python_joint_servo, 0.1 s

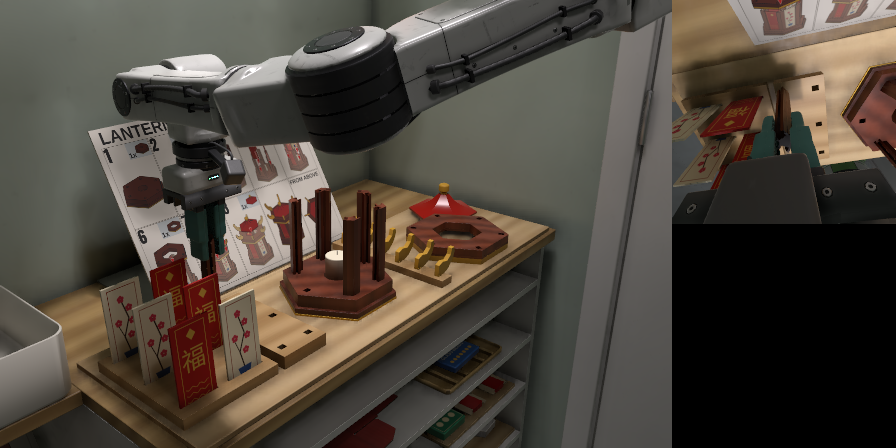R joints -69 71 91 75 -72 -84 -7, 813 243 133, 0 0 -100, -1 -100 0, 17. Torso joints 524. Base. Camera 91 784 527, 62 -69 -38, -75 -66 -1
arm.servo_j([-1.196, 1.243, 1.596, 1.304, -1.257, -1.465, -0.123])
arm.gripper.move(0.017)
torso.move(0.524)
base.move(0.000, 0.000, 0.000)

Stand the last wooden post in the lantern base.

arm.servo_j([-1.197, 1.249, 1.590, 1.310, -1.261, -1.473, -0.126])
arm.gripper.move(0.000)
